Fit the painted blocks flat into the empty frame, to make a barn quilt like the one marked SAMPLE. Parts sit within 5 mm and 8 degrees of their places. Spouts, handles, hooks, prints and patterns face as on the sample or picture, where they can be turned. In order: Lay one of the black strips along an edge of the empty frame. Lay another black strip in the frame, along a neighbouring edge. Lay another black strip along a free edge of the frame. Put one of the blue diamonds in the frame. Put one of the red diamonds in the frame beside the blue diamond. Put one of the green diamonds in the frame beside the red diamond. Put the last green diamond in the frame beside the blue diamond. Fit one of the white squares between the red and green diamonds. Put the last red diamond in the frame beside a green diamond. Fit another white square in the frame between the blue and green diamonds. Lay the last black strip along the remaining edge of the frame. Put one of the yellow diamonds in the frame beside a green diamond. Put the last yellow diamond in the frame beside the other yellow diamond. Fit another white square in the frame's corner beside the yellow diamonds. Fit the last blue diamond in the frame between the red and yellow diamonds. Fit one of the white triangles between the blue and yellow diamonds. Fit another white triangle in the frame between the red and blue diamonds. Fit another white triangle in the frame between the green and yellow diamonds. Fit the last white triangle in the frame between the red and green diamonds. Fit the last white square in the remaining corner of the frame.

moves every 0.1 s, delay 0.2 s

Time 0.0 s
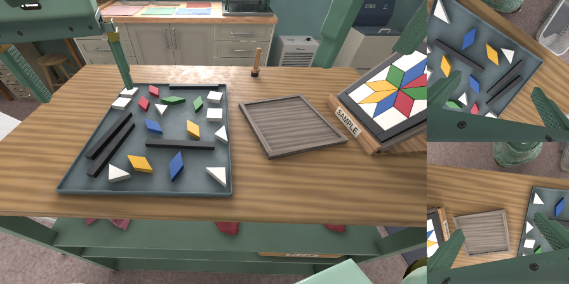C548 R542525303500600500405500469110e607501291 L448543313500600500405500470110e400498260 E482548

hold
R500500499 L500500499500504500500
L501500498500509500500
L501499496500519500500
L502499495500530500500
L503500494500538500500
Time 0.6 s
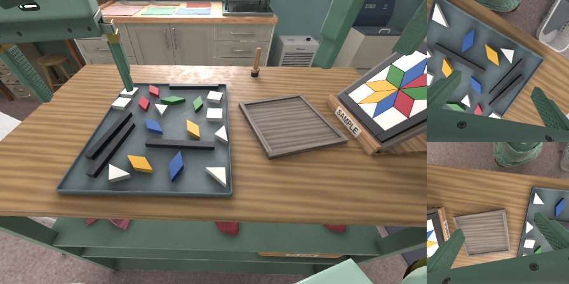C548 R542525303500600500405500469110e607501291 L449543313500600500402500478110e400499261 E482548

L503500493500542500500
L503500493500543500500
L503499493500544500500
L503500493500544500500e497519509
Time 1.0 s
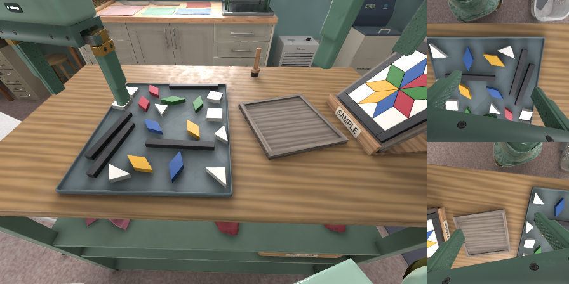C548 R542525303500600500405500469110e607501291 L450543310500600500405500533110e398504263 E482548

L503500493500543500500e498515507
R500499500 L503500493500543500500e499507503
L503499492500543501500e499498498
L503499492501543500500e498497497
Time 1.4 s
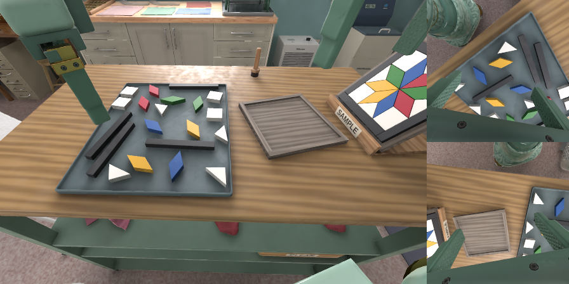C548 R542525303500600500405500469110e607501291 L451543308500600500437500577110e397510266 E482548

L503499493500543500500e499496497
L503500493500543500500e499496497
L503500493500543500500e499495496
L503500493500543500500e499495496
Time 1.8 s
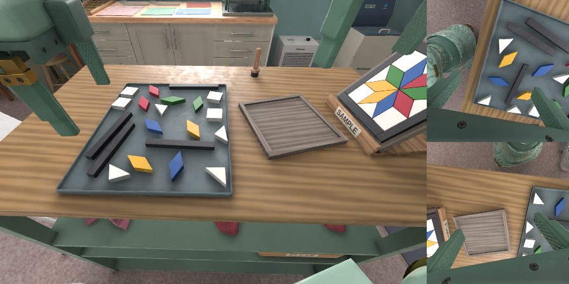C548 R542525303500600500405500469110e607501291 L452543305500600500502500600110e396510265 E482548

L503500493500544500500e499495496
L503499493500544500500e500493496
L503499493500544500500e499493495
L503500493500543500500e499495496
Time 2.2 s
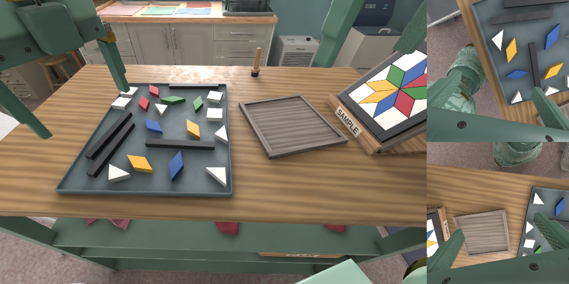C548 R542524303500600500405500469110e607501291 L453543302500600500560500580110e396508263 E482548

L503500493500543500500e500494496
L503500493500543500500e500494496
L503499493501544500500e500493495
L503499493501544500500e500492494
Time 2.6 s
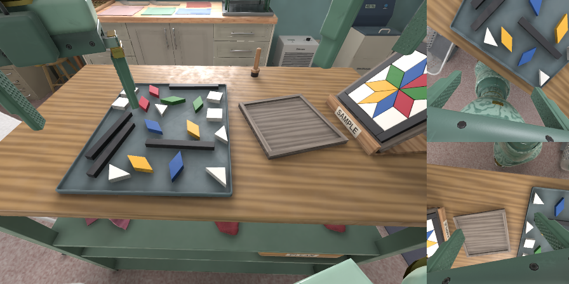C548 R542525303500600500405500469110e607501291 L455543300500600500593500537110e396505262 E482548

L503499493500544500500e501491494
L503500493500543500500e501491494
L503500493500543500500e502491494
L503499493500540500500e503489493
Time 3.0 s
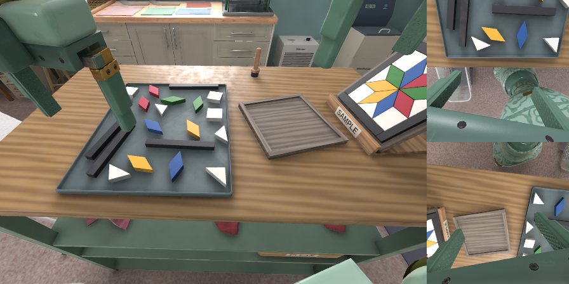C548 R542525303500600500405500469110e607501291 L456543297500600500595500468110e396502259 E482548

L503500494500536500500e502489492
L502500495500528500500e502490493
L501500497500518500500e500496497
L500500498500509500500
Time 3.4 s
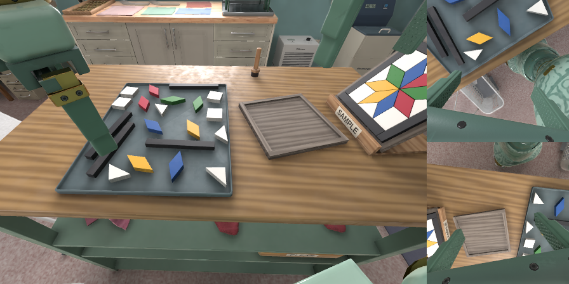C548 R542525303500600500405500469110e607501291 L457543295500600500568500427110e396498256 E482548

hold
L500499499500501500500
hold
hold
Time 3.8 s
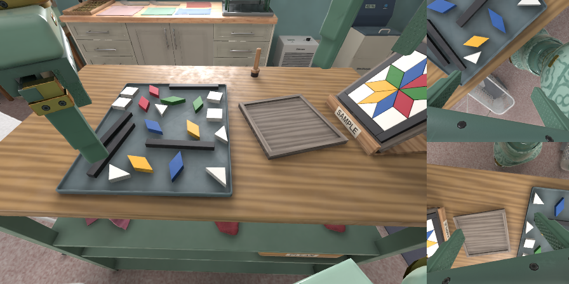C548 R542525303500600500405500469110e607501291 L457544294500600500554500416110e396497256 E482548

L500500500 B502504506
B506515520
B511529539
B515540553
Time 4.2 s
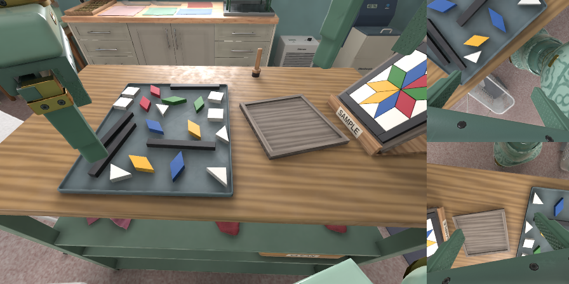C548 R542525303500600500405500469110e607501290 L457543294499600500554500416110e396497257 E482548

B516544559
B515541555
B512532543
B507518525
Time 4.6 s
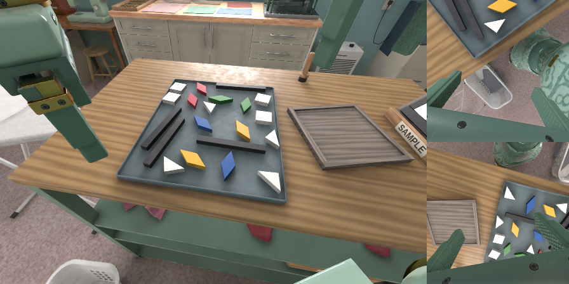C548 R542525303500600500405500469110e607501291 L457544294500600500554500416110e397497256 E482548

B504508512
B507509515
B513517527
B518525540
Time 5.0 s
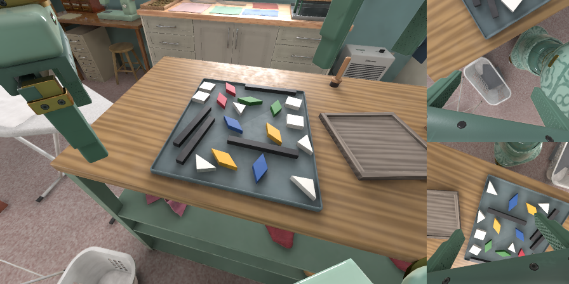C548 R542525303500600500405500469110e607501291 L457544294500600500554500416110e397497256 E482548

B521530548
B522531551
B520528547
B516523538
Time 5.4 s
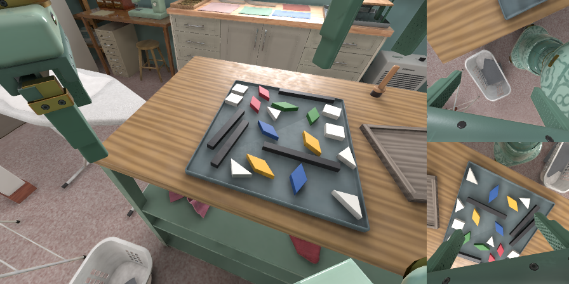C548 R542525303500600500405500469110e611501288 L457544294500600500554500416110e400497257 E482548

B511516526
B506508512
hold
L504499499
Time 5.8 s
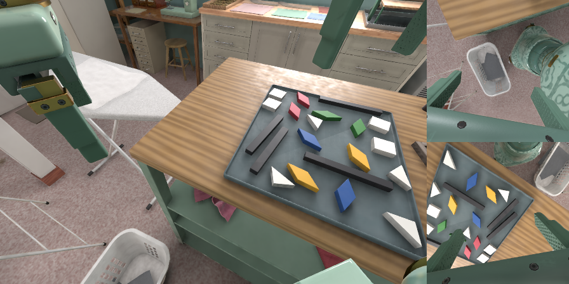C548 R542525303500600500405500469110e607501291 L457544294500600500554500416110e397497256 E482548

hold
hold
hold
hold
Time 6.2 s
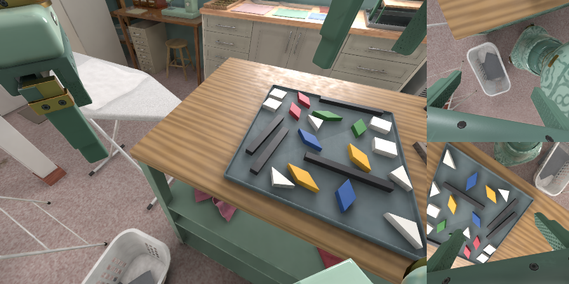C548 R542525303500600500405500469110e606501291 L457543294500600500554500416110e396497256 E482548

hold
E492500
E468500
E436501
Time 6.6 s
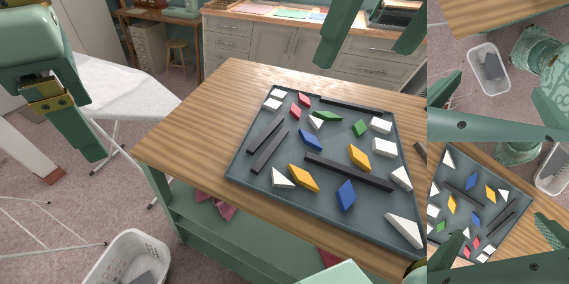C548 R542525303500600500405500469110e606501291 L457543294500600500554500416110e396497256 E482548

E407501
E394502
E402502
E430501
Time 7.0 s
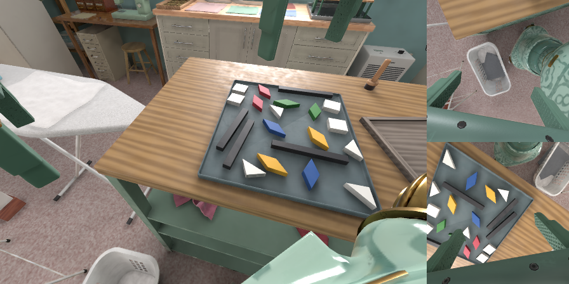C548 R522525312500600500416500445110e587501317 L442543281500600500574500432110e393497229 E467548

hold
hold
hold
hold
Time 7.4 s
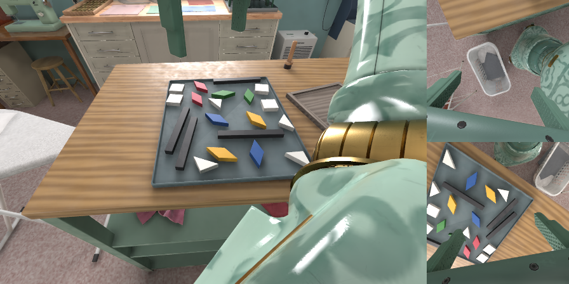C549 R498525316500600500435500424110e559501338 L430543264500600500590500456110e398497200 E451548

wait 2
R497505501500503500460
R494512503500507500460
R488524507500513500460
R483533510500518500460
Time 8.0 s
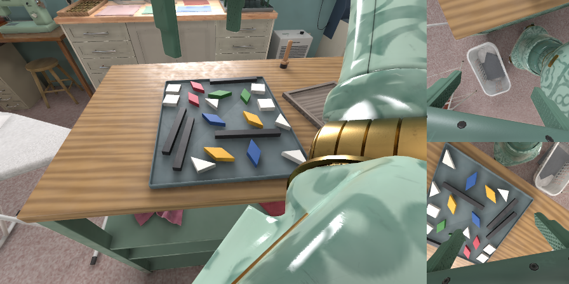C549 R496525316500600500435500424098e557501340 L429543262500600500590500457110e398497198 E450548

R479539511500522500500
R478541512500524500500
R478542512501524500500
R478542512501523501500
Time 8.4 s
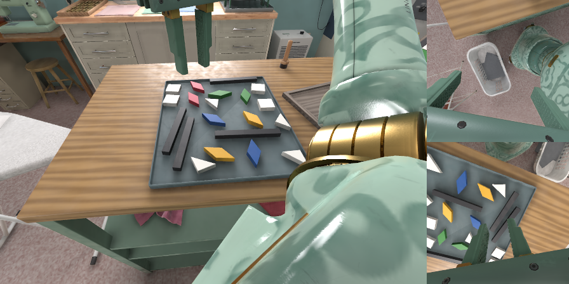C549 R489538319500600500419500441030e553507344 L429543262500600500590500457110e398497198 E450548

R477543512501523501500
R477544512500524501500
R478547512500524501500
R479549512500523501500
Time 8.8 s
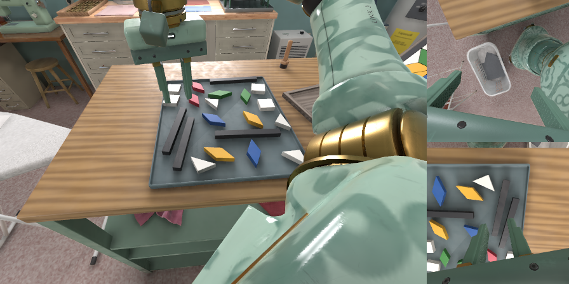C549 R480556324500600500404501472030e546515348 L429543262500600500590500457110e398497198 E450548

R482546510501519500500
R485539508501515500500
R491526505501510501500
R496515503500505501500
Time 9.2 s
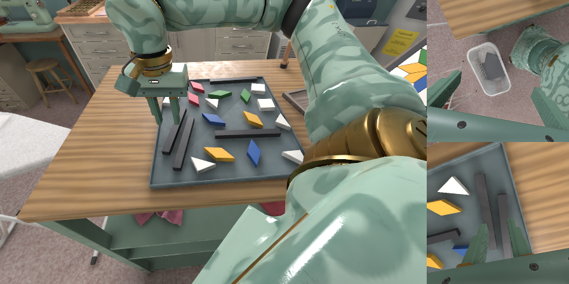C549 R472573329500600499400500500030e540525351 L429543262500600500590500457110e398497198 E450548

R499506501500502501500
hold
hold
hold
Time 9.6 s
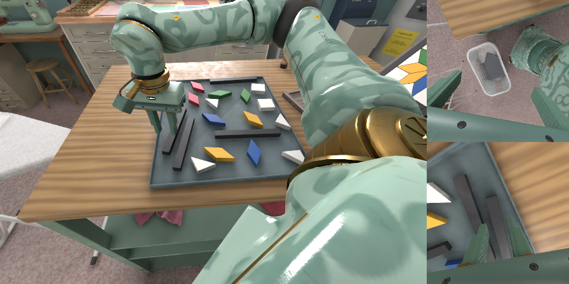C549 R468583331500600500401500513030e537529352 L429543262500600500590500457110e398497198 E450548

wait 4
R501501498
R503503496
R503506496
R502509497
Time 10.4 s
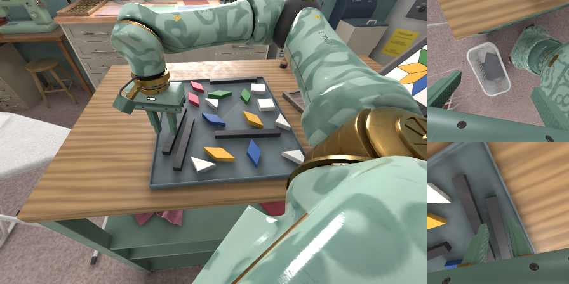C549 R468584330500600500401500513030e538529352 L429543262500600500590500457110e398497198 E450548

R501511499
R501511499
R501510499
R501509499
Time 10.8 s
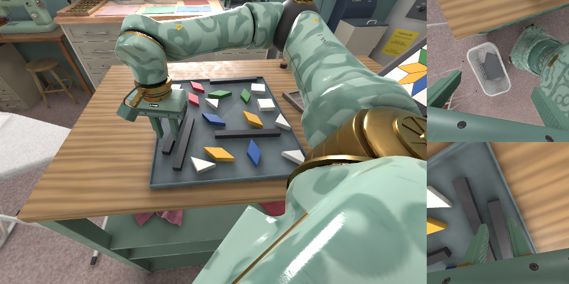C549 R469587329500600500401500513030e538530352 L429543262500600500590500457110e398497198 E450548

R501508500
R500506500
R500503500
R500502500
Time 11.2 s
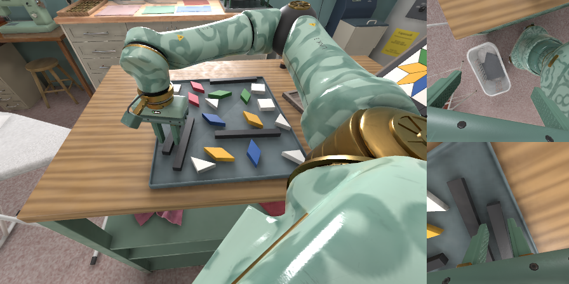C549 R469591329500600500401500513030e538532353 L429543262500600500590500457110e398497198 E450548

hold
R501500499500499500486
hold
hold
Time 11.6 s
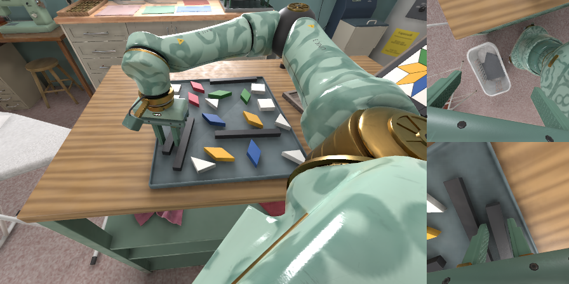C549 R469592329500600500401500513030e538533353 L429543262500600500590500457110e398497198 E450548

R500499500
hold
R500499500500500500496
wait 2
R500489499
R501478500501501500500
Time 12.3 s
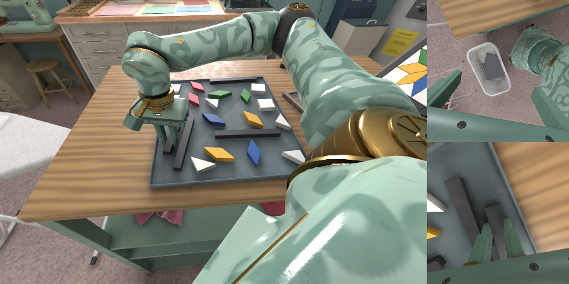C549 R469592329500600500401500512019e538533353 L429543262500600500590500457110e398497198 E450548

R505474502501504500500
R511477504500508500500
R520483509500515500500
R527489514500520500500
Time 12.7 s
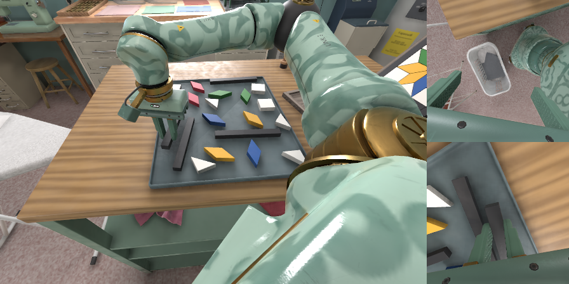C549 R470586330500600501401500514019e539530352 L429543262500600500590500457110e398497198 E450548

R532495516500524499500
R534498516500526499500
R535499517500527500500
R535500517500526500500
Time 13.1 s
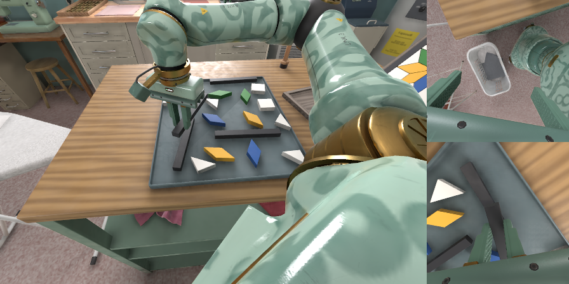C549 R480581335500600500408500540019e550530351 L429543262500600500590500457110e398497198 E450548

R535500517500526499500
R535500516500526499500
R535499516500526499500
R535499517501526500500
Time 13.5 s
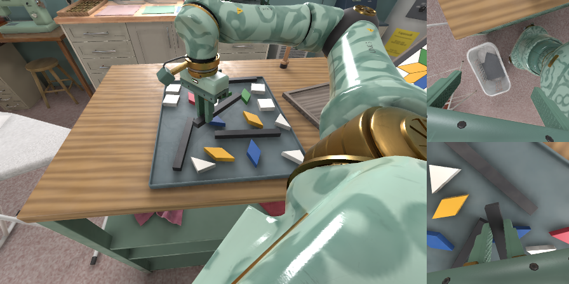C549 R494581342500600500430500571019e566534348 L429543262500600500590500457110e398497198 E450548

R535499517501526500500
R535500517500526499500
R534500517500526499500
R534500517500526499500
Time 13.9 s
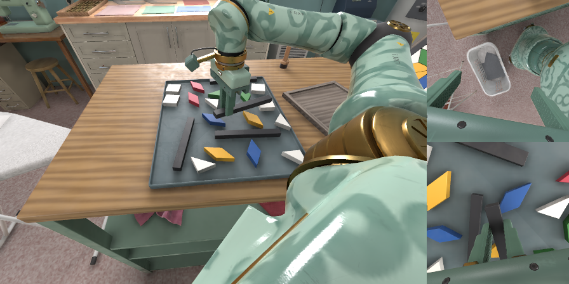C549 R508581349499600500462500592019e580538341 L429543262500600500590500457110e398497198 E450548

R535499517501527499500
R535499517501527499500e519511482
R535499516500526500500e517511483
R534500517500526500500e515509484
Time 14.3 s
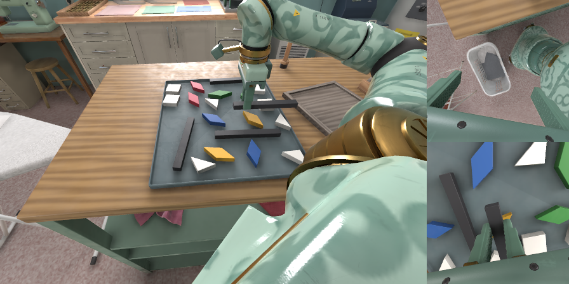C549 R521581356500600499494501600019e590542334 L429543262500600500590500457110e398497198 E450548

R534500517500526499500e512507485
R535500516500526499500
R535500516500526499500
R535500517501526499500e510497488 Le500500500
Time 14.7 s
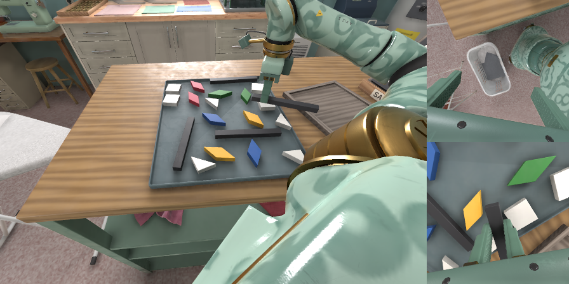C549 R537580364500600500536501593019e597546327 L429543262500600500590500457110e398497198 E450548

R534500517501526499500e508494489
R534500517500526499500e507493491
R534502517500526500500e506495492
R533505516501525500500
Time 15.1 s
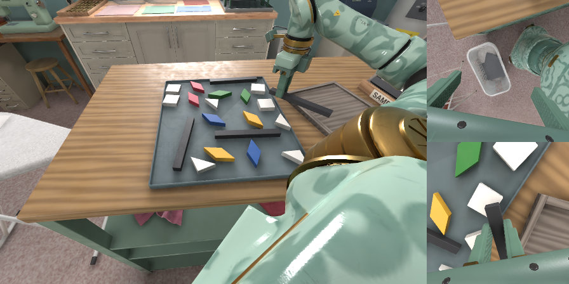C549 R551581371500600500568500573019e601546322 L429543262500600500590500457110e398497198 E450548

R528507513501521499500
R522507510501516499500
R514506507500510499500
R507504504500505500500
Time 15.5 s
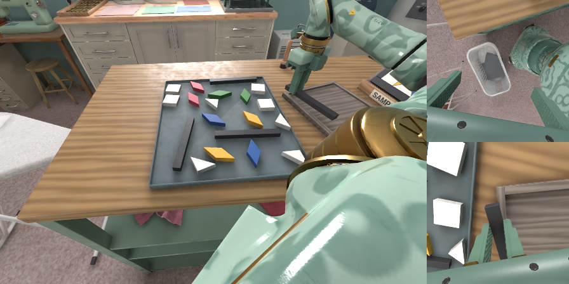C549 R565583378499600500589501545019e603545319 L429543262500600500590500457110e398497198 E450548

R502502501500502500500
hold
hold
hold
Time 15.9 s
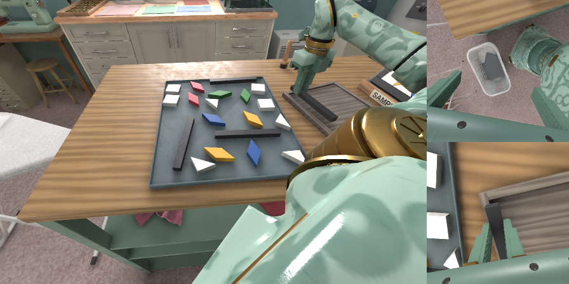C549 R568585380500600500593500536019e603546318 L429543262500600500590500457110e398497198 E450548

R501500500
R502502500
R503503499
R503504499
R502504500
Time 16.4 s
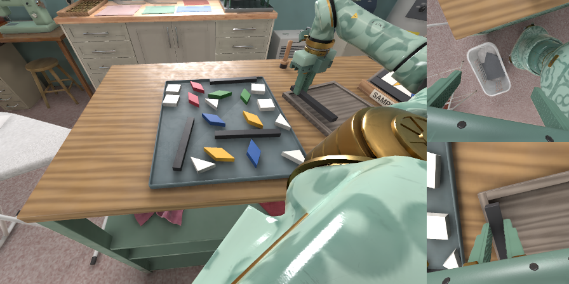C549 R569585380500600500594500535019e604546318 L429543262500600500590500457110e398497198 E450548

R502504500
R501503500
R501504499
R500504499
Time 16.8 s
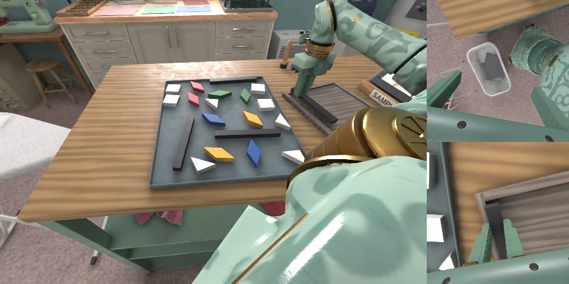C549 R570587380500600500593500536019e604546318 L429543262500600500590500457110e398497198 E450548

R500505499
R500505500
R500504500
R499503500
